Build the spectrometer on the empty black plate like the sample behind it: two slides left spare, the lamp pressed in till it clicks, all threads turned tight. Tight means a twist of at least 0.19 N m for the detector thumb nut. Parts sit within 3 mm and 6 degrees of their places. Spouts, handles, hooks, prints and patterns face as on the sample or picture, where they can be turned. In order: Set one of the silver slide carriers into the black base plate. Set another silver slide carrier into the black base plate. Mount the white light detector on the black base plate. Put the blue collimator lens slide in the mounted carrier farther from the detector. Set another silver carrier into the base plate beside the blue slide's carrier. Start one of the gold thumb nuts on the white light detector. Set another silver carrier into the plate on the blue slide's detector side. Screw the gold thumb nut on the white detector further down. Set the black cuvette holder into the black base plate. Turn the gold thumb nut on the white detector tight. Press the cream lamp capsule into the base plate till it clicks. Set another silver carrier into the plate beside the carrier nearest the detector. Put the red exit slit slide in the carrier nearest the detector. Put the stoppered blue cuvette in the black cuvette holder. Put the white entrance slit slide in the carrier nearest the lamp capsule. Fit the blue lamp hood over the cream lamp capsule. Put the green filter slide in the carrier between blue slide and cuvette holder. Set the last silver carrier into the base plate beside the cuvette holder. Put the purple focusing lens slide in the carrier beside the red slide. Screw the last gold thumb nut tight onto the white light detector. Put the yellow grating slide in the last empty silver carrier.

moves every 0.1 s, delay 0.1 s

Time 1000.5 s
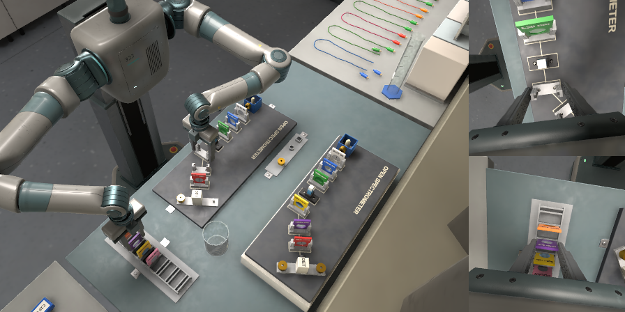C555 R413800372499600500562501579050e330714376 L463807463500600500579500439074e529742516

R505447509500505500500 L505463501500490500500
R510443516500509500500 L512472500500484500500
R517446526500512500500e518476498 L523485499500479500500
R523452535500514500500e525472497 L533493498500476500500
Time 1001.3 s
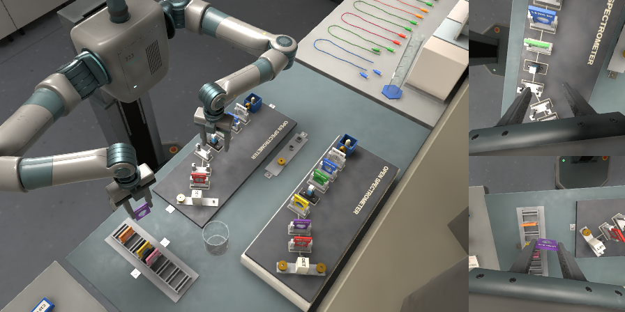C555 R423771386500600499578501563050e339701376 L477794461500600501596501473074e534734524

R530499546501516500500 L547499496499476499500
R530499547500516500500 L547500496499476499500
R531499547500515499500e549481502 L548499497500476500500
R531499547500515499500e551480505 L548499497500476500500
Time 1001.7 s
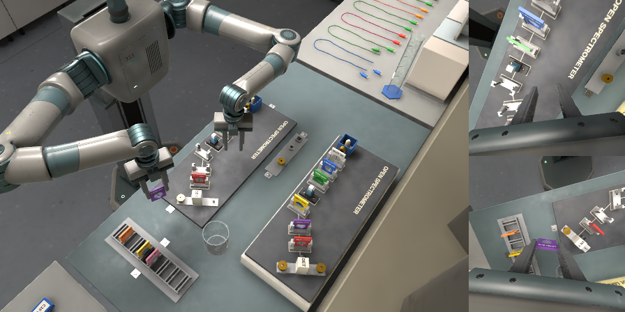C555 R434771402499600500588501548050e355694375 L494794459500600500600500502043e538734532

R531499547500515499500e552481507 L547499496500476500500
R530499547501516500500e554482510 L547499496499476499500
R530500547501516500500e555483512 L547499496499476499500
R531503546501515499500e556486515 L547500496499476499500
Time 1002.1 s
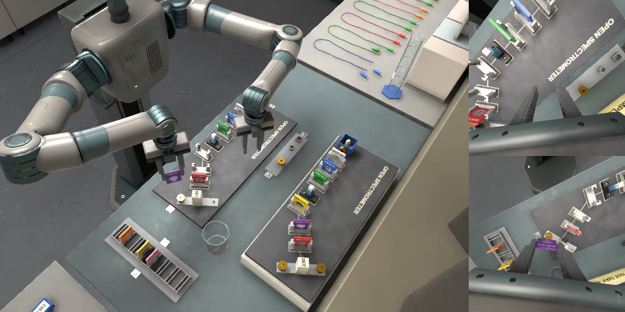C555 R444771418499600499595501531050e372687377 L510794458499600501595500531043e540733537

R531513546500515499500e558492515 L547503496500476499500
R530523546500515499500e561498517 L546509497500476499500
R528532542500516500500 L541518497500476499500
R524535536500515499500 L534525498500477499500
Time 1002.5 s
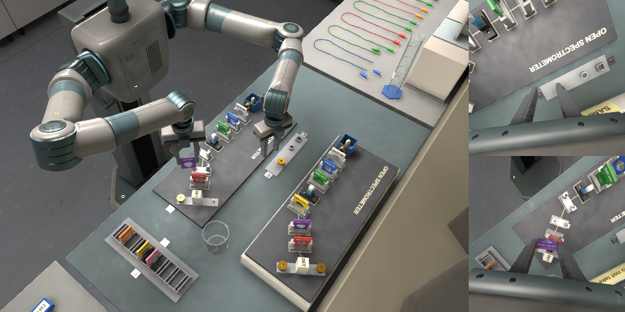C555 R455775434499600500599501513050e393682383 L527795456500600500582500557043e540733540

R517528526501512499500 L522523499499479500500
R509518517501509499500 L512516499499483499500
L504508499499489499500
L500502500
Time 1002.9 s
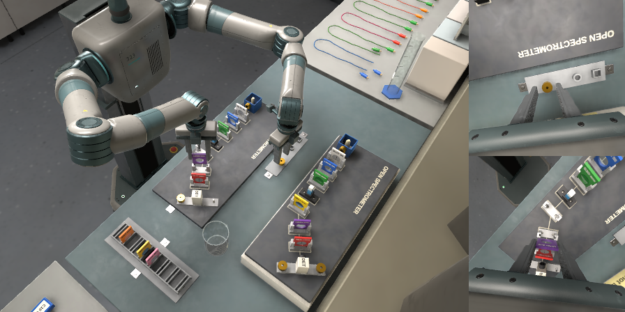C555 R462785444499600500600501497050e407686387 L537803455499600500565500576043e540738541

R499500501
hold
hold
hold
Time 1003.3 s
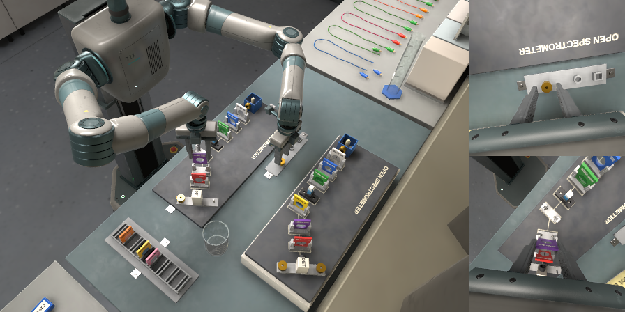C555 R462786444499600501600501495050e408686387 L537804455500600500562500579043e540738541

hold
R498499500 L499499499
hold
R498500500
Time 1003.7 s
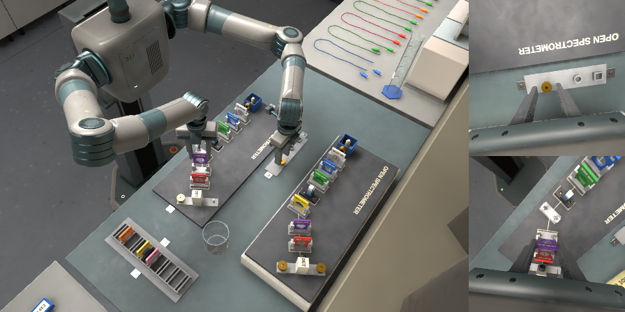C555 R462786444499600501600501495050e408686387 L537804455500600500562500579043e540738541

hold
L499498501
hold
hold
R499501501 L499503501
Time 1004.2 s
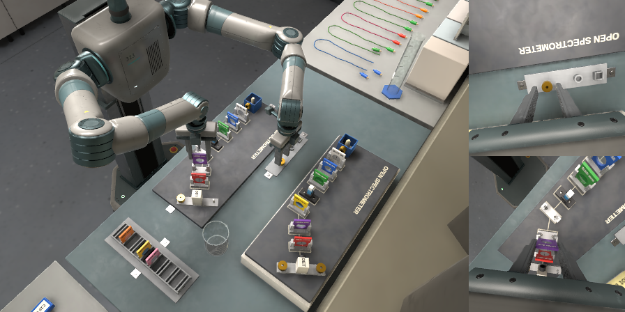C555 R462786444499600501600501495050e408686387 L537804455500600500562500579043e540738540

R500503502499501499500 L499508501
R500505502 L499513501
R499505501 L499515501
R499504501 L499514501
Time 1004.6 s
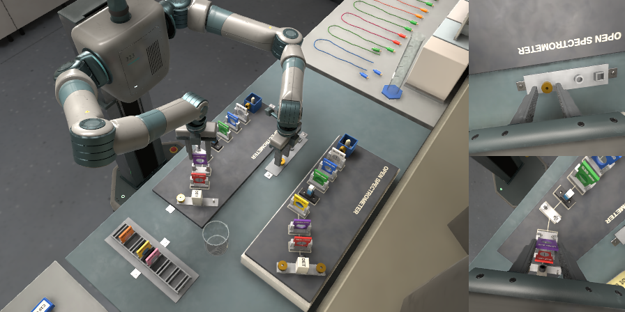C555 R462787444500600500600500495050e409687387 L537806455500600500562500579043e540740540

R499504500 L499510501
R499503500 L499505500500500500500
R499503501
R499502501
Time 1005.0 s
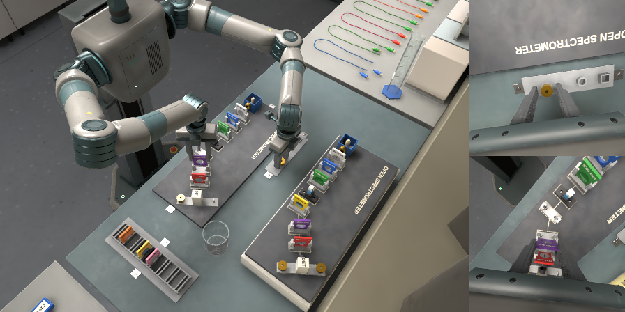C555 R462789444500600500600500494050e409688387 L537810455500600500562500579043e540742540

hold
hold
hold
R499504501 L499499501500500500479
R499509501
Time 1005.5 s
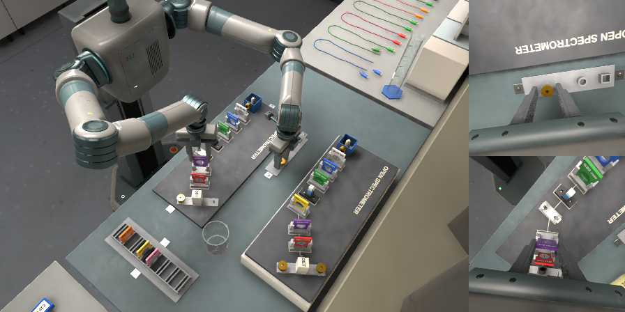C555 R462789444500600500600500494050e409688387 L537810455500600500562500579043e539742540

R499514501e506508500
R500515500
R500513500
R499509501 L499499501500500500495
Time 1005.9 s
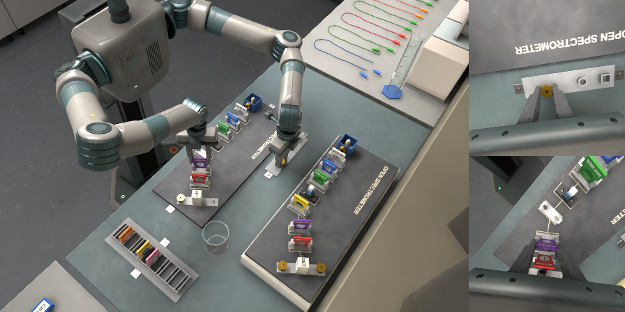C555 R462794444500600500600500494050e411690387 L537810455500600500562500579027e539742540

R499505501
R499502501500500500512
R499501501
hold
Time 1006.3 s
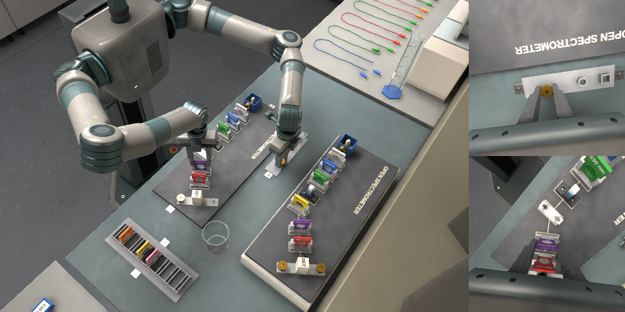C555 R462796444500600500600500494055e412692387 L537810455500600500562500579027e539742540

hold
R499498501 L499498501
R499493501 L499493501
R499486500500499500500 L499486501e501489498
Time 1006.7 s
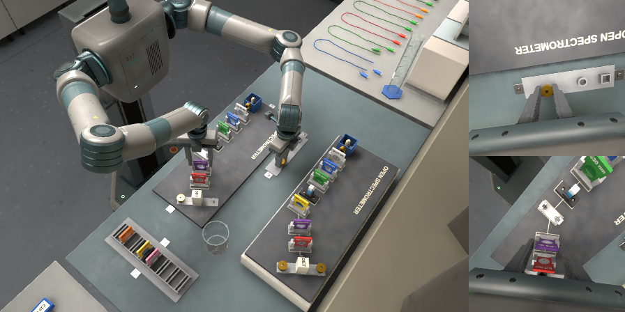C555 R462796444500600500600500494062e412692387 L537810455500600500562500579027e539742540

R497473497500497500500 L499472500500499500500e501484496
R494463491500494500500 L497462499500497500500e501479494
R487466479500489500500 L488465493500491500500
R480477465500486500500 L477475485500485500500
